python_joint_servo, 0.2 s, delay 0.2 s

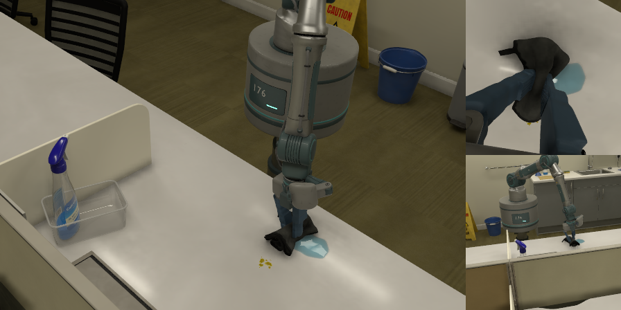R joints -39 61 98 19 19 21, 454 369 22, -2 11 -99, 0 99 11, 15. Torso joints 267. Camera 1341 937 1022, -60 -54 -60, -69 72 5
arm.servo_j([-0.672, 1.062, 1.712, 0.323, 0.325, 0.365])
arm.gripper.move(0.015)
torso.move(0.267)

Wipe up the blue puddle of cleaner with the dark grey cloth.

arm.servo_j([-0.718, 1.089, 1.636, 0.278, 0.365, 0.459])
arm.gripper.move(0.000)
